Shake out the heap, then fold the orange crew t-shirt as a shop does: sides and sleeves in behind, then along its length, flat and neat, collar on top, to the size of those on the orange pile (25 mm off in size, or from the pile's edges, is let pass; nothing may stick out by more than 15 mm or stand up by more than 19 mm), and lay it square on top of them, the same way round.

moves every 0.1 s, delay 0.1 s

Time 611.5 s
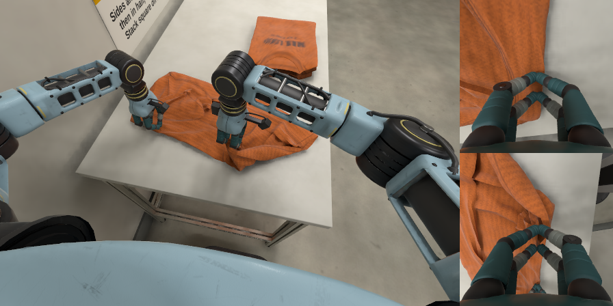C561 R505621329499600501462501408000t519499631i519508632m481508632r481494632e570570288 L438641356500600500462500408000t518505630i519495631m481497631r481506631e399567292 E512560

R532493487 L501504498
L501501498
hold
hold
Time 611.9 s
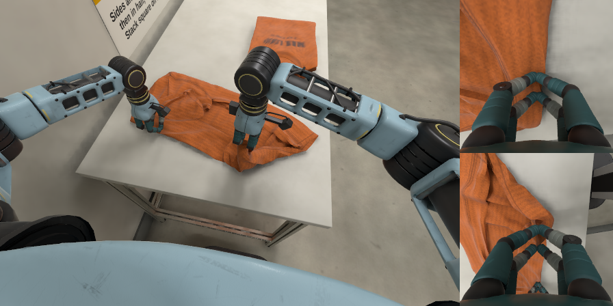C561 R515617325499600501462501408000t519499631i519508632m481508632r481494632e580570286 L438644356500600500462500408000t518505630i519495631m481497631r481506631e399568293 E512560

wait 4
R501499499
hold
hold
hold
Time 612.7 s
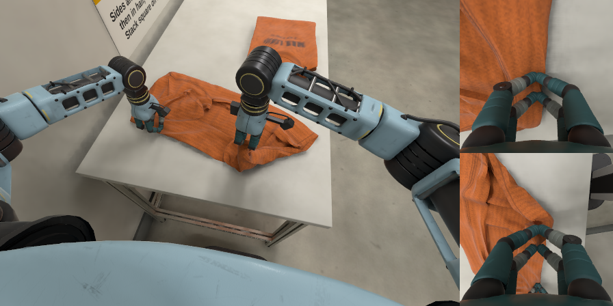C561 R515617325500600500462500408000t519499631i519508632m481508632r481494632e580570286 L438644356501600500462500408000t518505630i519495631m481497631r481506631e399568293 E512560

R517499493
R532498488 L500497499
R545497483 L500483499
R549496481 L503468498
R550496480 L512463494
